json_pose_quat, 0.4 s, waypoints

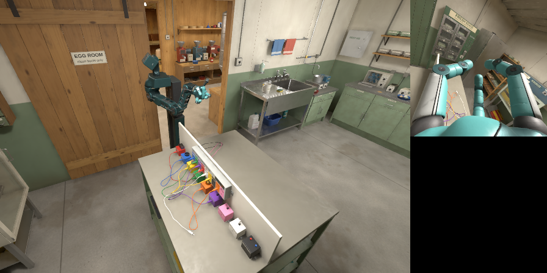R -41 707 1496, 37 93 10, 93 -37 4, 28, tips 0 -22 153, 19 11 153, -19 11 153. Base. Camera 493 1663 1943, -42 -71 -56, -87 49 3
{"arm": {"position": [-0.041, 0.707, 1.496], "rotation": [0.404, -0.546, -0.389, -0.622], "gripper": 0.028, "thumb": [0.000, -0.022, 0.153], "index": [0.019, 0.011, 0.153], "middle": [-0.019, 0.011, 0.153]}, "base": [0.000, 0.000, 0.000]}

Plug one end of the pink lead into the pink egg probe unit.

{"arm": {"position": [-0.041, 0.706, 1.496], "rotation": [0.406, -0.544, -0.391, -0.621], "middle": [-0.021, 0.012, 0.153]}, "base": [-0.120, -0.001, 0.011]}
